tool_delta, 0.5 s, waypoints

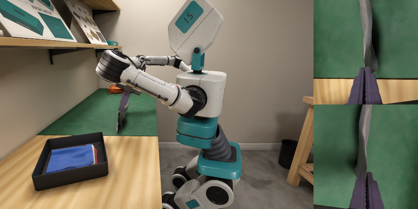R -197 309 1158, -35 92 -18, -93 -36 -5, 3. L -184 309 879, -37 92 13, 93 36 4, 2. Base. Camera 443, 1 31 95, 100 -2 0

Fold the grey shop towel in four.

R495437522501500500503 L498563522499500500498 B500500500
